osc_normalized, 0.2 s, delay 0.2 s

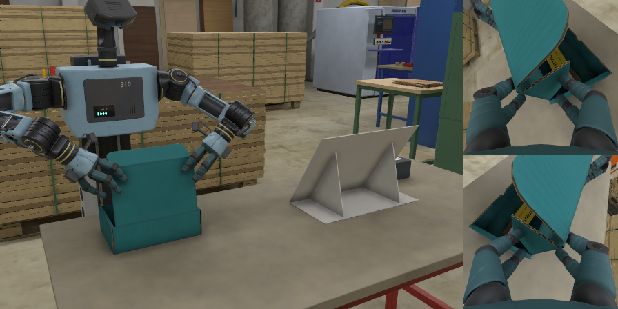R 490 -115 985, 1 70 -71, 82 40 40, 50, tips 19 -33 131, 19 33 131, -19 33 131, -19 -33 131. L 492 112 986, -1 -71 -71, -81 42 -40, 51, tips 18 34 131, 19 -33 131, -19 -33 131, -19 33 131. Base. Camera 1586 -353 1388, -84 46 -28, 48 88 0

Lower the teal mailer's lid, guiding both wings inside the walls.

[-0.092, 0.002, -0.121, 0.000, 0.000, 0.000, 0.10, 0.000, 0.000, 0.000, 0.000, 0.000, 0.000, 0.000, 0.000, 0.000, 0.000, 0.000, 0.000, -0.091, 0.000, -0.123, 0.000, 0.000, 0.000, 0.12, 0.000, 0.000, 0.000, 0.000, 0.000, 0.000, 0.000, 0.000, 0.000, 0.000, 0.000, 0.000, 0.000, 0.000, 0.000]
